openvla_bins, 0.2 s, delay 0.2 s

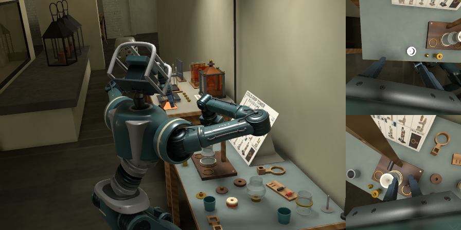R 212 97 1714, 33 73 60, 74 20 -65, 29. L -2 -70 1991, 31 89 33, 0 35 -94, 92. Base. Camera 897, -7 -93 -35

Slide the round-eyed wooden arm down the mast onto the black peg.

140 132 122 129 86 112 121 128 128 128 128 128 128 213 128 128 128
